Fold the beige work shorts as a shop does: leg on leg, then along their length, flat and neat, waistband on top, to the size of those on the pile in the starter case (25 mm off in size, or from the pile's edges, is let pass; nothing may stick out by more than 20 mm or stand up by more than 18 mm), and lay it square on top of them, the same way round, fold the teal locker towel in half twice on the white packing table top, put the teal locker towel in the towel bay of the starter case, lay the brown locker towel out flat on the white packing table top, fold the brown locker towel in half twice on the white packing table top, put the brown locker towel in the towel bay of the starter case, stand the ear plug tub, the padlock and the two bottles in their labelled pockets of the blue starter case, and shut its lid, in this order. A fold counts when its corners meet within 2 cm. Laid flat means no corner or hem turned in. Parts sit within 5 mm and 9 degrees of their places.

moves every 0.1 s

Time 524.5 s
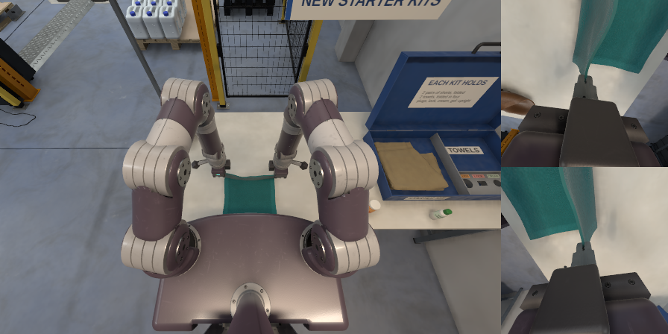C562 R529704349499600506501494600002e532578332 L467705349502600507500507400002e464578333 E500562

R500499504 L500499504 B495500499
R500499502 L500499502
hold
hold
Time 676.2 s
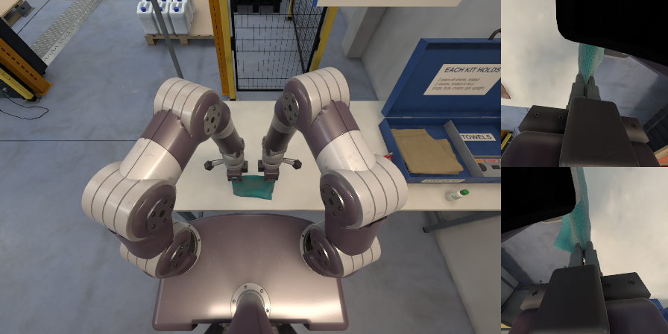C562 R517683334500600496500504600009e526560314 L485684333501600497499497400009e474561310 E500562

B504482500
B504478500
B504474500
B505470500
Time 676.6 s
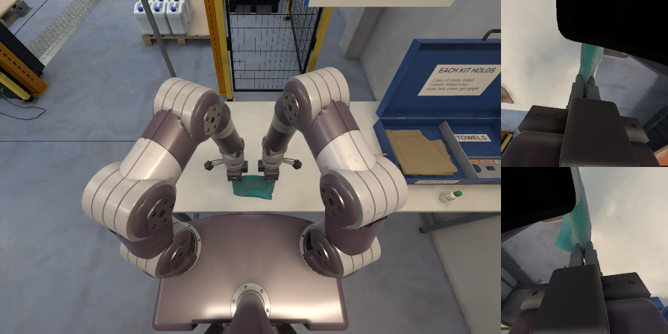C562 R517683334500600496500504600009e526560314 L485684332501600497499497400009e474561310 E500562

B507466501
B507463501
B507459500
B508455500
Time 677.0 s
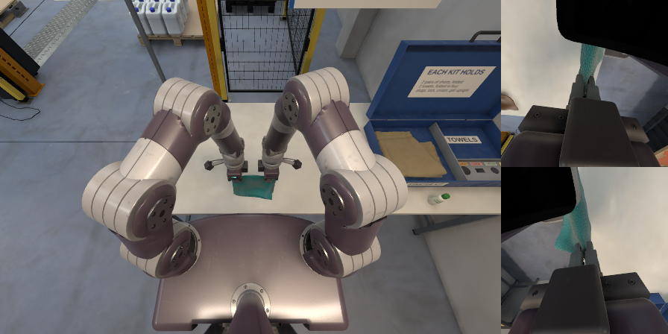C562 R517683334500600496500504600009e526560314 L485684332501600497499497400009e474561310 E500562

B509452500
R502499499 B510449500
B510446500
B510444501
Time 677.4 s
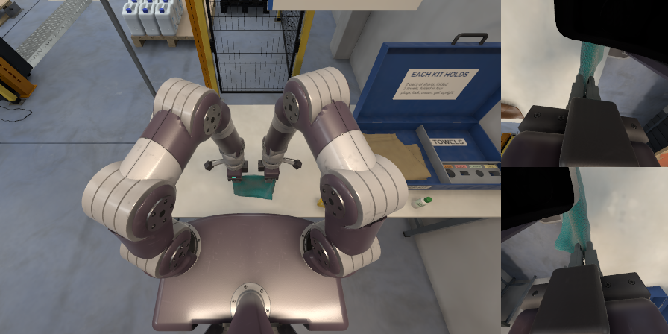C562 R517683334500600496500504600009e526560314 L485684333501600497499497400009e473561310 E500562

B511441501
B511439500
B512436500
B512435500
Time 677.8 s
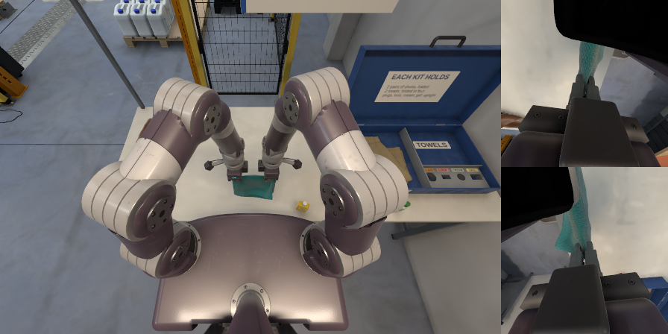C562 R517683334500600496500504600009e526560314 L485684333501600497499497400009e473561310 E500562

B512432500
B513431501
B513429501
B513429500
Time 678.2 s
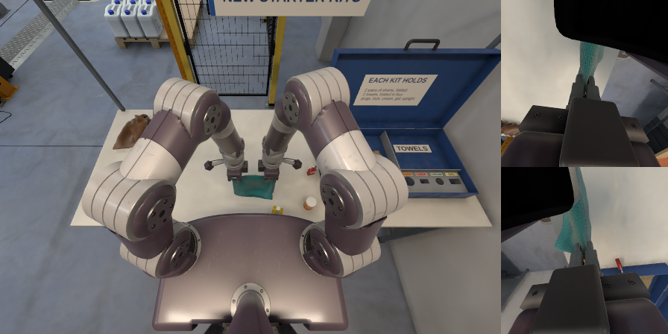C562 R517683334500600496500504600009e526560314 L485684332500600497499497400009e473561310 E500562

B514427500
B514427501
B513427501
B513426500
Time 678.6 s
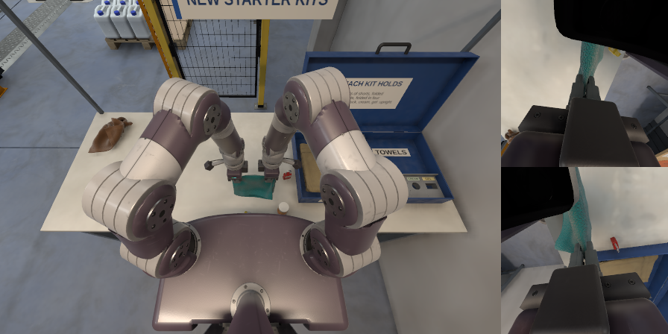C562 R517683334500600496500504600009e526560314 L485684332500600497499497400009e473561310 E500562

B514426500
B514426500
L500499500 B513427501
B513428501
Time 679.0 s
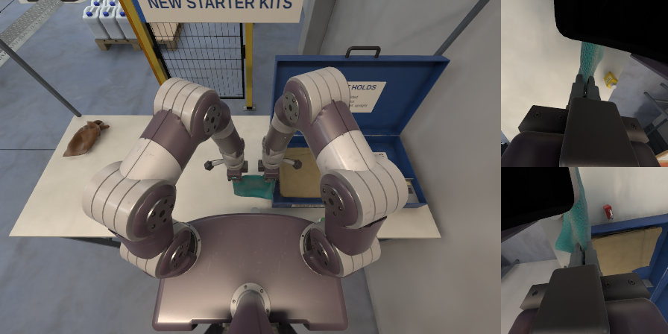C562 R517683334499600496500504600009e525560314 L485684332500600497499497400009e473561310 E500562

B513429500
B513431500
B513431501
B512433501
